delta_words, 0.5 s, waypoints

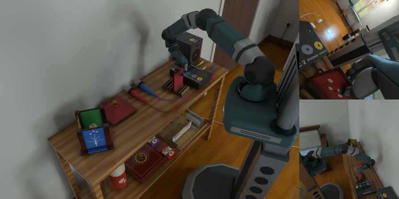R 173 914 1224, -13 96 -25, 77 -6 -63, 17, tips 15 31 125, 24 63 126, 6 63 125. Camera 1052, -1 68 73, 100 1 0

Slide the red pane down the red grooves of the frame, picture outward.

R right 2 down 3 near 1 tipaway 1 close 10t500506500i500494500m500495500
